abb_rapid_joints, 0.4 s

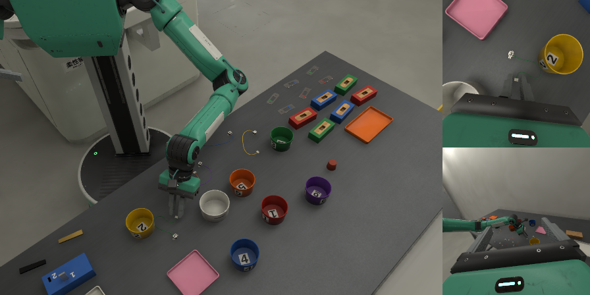R joints 41 24 -16 119 -90 63 -21, 548 -55 414, 23 97 -7, 97 -23 1, 110. L joints 34 43 -34 94 -130 74 4, 677 324 35, 42 -17 -89, -39 -92 -1, 17. Torso joints 693. Camera 1259 443 1010, -65 2 -76, 5 100 -1
T_ROB_R: MoveAbsJ [41.1,24.4,-16.5,119.0,-90.3,63.1,-20.5], vmax, fine, tool0;
T_ROB_R: g_MoveTo 110.0;
T_ROB_L: MoveAbsJ [34.3,42.6,-33.9,93.6,-130.3,74.3,4.3], vmax, fine, tool0;
T_ROB_L: g_MoveTo 16.8;
Set_torso [693.2];

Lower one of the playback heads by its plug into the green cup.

T_ROB_L: MoveAbsJ [34.3,41.7,-34.5,92.5,-131.0,73.5,4.2], vmax, fine, tool0;
